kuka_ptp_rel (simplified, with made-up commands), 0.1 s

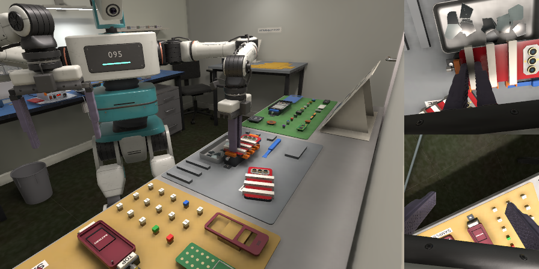R joints 105 26 -91 78 -78 98 -127, 521 -131 190, 0 0 -100, 0 100 0, 128. L joints 93 59 -97 95 91 -85 72, 481 334 56, 0 0 -100, -59 81 0, 12. Torso joints 310. Camera 1133 40 417, -88 25 -40, 29 96 -5

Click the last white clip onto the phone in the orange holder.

L: PTP_REL {A1 -0.04, A2 -0.03, A3 -0.01, A4 -0.06, A5 -0.01, A6 0.03, A7 -0.03}
L: GRIP(27.3)
